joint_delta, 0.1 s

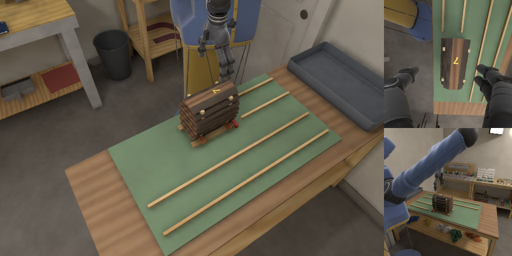R joints 137 36 -110 133 -71 32 161, 530 -124 349, 2 -1 -100, 91 42 1, 132, tips 0 -78 177, 15 76 178, -15 76 179. Torso joints 706. Base. Camera 1326 -326 1032, -59 9 -80, 14 99 1

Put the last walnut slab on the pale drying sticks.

R520495486498514516502501t500500500i500500500m500500500 B500500500
